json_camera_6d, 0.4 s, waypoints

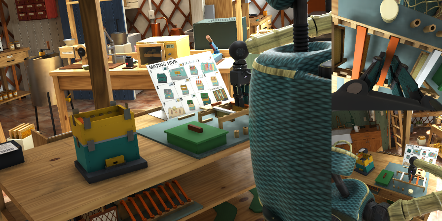R 340 -38 1969, 10 96 28, -82 24 -52, 17. Base. Camera 654, -10 -95 -28
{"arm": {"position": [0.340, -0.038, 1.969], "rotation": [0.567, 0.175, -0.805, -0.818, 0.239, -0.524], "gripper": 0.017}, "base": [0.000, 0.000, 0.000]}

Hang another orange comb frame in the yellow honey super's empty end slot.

{"arm": {"position": [0.337, -0.062, 1.961], "rotation": [0.567, 0.179, -0.804, -0.818, 0.239, -0.524], "gripper": 0.009}, "base": [0.000, 0.000, 0.000]}
